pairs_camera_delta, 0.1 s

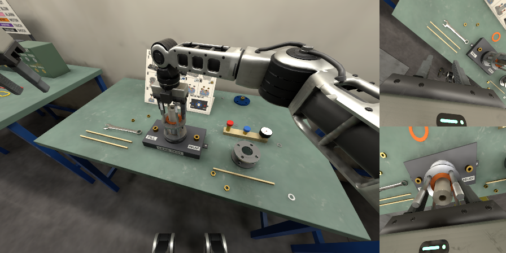R -64 -50 488, 0 70 72, 96 19 -19, 75. L -392 -95 308, -5 48 88, 98 -14 13, 49. Base. Head 0 46. Camera 1277, 0 -70 -72

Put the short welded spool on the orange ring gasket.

R: position x=+0 y=-20 z=-21 rotation rx=+0.1 ry=-0.1 rz=+0.0 | L: position x=+0 y=+0 z=+0 | base forward=+0 left=+0 turn_left=+0.0 | head pan=+0.1 tilt=+0.0
